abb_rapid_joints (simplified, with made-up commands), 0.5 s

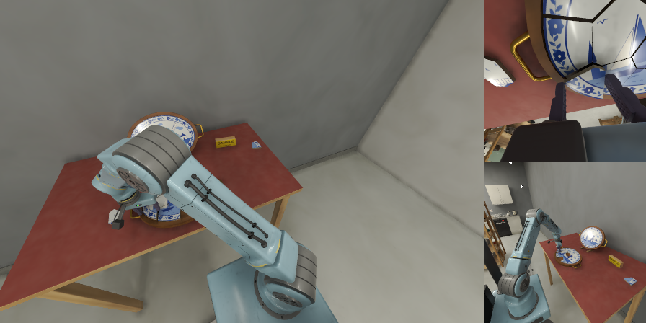R joints -46 41 -3 91 -12 56 34, 463 388 47, 0 0 -100, -14 -99 0, 55. Torso joints 474. Base. Camera 15 152 626, 66 -29 -69, -40 -92 0
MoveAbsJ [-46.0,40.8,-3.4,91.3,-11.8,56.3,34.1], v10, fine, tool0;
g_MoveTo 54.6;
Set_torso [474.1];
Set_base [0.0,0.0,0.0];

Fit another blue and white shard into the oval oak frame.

MoveAbsJ [-46.3,41.5,-3.6,91.8,-11.6,54.6,34.9], v20, fine, tool0;
g_MoveTo 52.0;
Set_base [0.0,0.1,0.0];
